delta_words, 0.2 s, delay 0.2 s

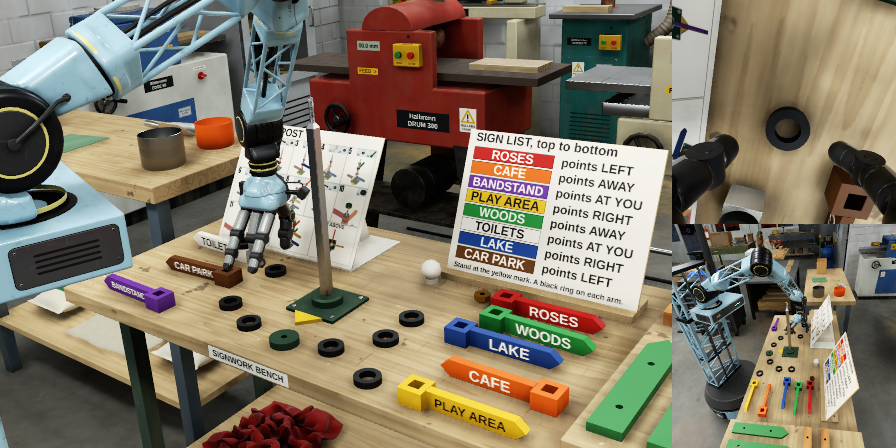R -187 655 1594, 0 100 -1, -46 0 -89, 79, tips 0 -52 176, 30 124 157, 0 50 178, -30 125 157. Base. Camera 711, -3 36 93, 100 7 0

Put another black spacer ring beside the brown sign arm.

R right 2 down 16 near 4 ccw 4 close 1t500501500i500500500m500500500r500500500 B500500500
